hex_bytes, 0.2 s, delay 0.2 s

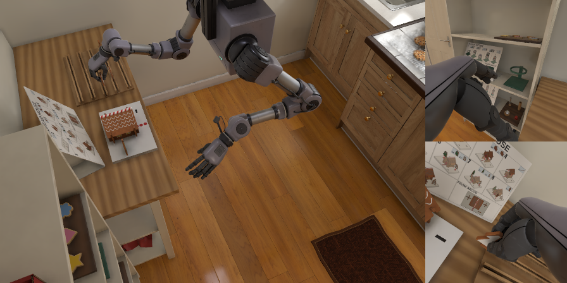R -555 1228 1270, 0 100 0, -92 0 -38, 2, tips 15 38 124, 21 55 125, 5 55 125, -12 42 56, -28 39 51. L -79 1182 757, -69 72 2, 29 26 92, 96, tips 15 12 123, 26 -105 124, 5 -106 125, -16 -106 122, -40 -102 103. Base. Camera 1425, -1 81 58, 100 1 0

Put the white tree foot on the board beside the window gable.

98784C7A2800800800FFF800800800800800800800800800800800800800800800800800800800800800000800800800800800800800800800800800800800800800800800800
